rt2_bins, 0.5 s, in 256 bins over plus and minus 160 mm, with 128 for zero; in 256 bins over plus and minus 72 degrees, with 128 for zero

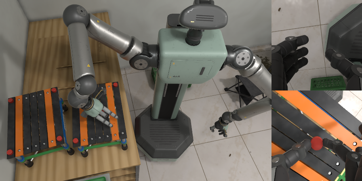R 307 -425 1133, -23 23 -95, 62 78 4, 16, tips 0 -18 143, 23 78 145, 0 16 145, -23 81 144. L 154 354 534, 0 0 -100, 0 -100 0, 30, tips 0 25 145, 23 -23 146, 0 -23 146, -23 -23 146. Base. Camera 770 -253 2050, -54 -1 -84, -1 100 0

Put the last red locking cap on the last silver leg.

0 182 197 111 129 133 111 252 128 128 128 128 128 128 128 128 128 128 128 128 128 128 128 128 128 128 194 128 128 128 128 128 128 128 128 128 128 128 128 128 128 128
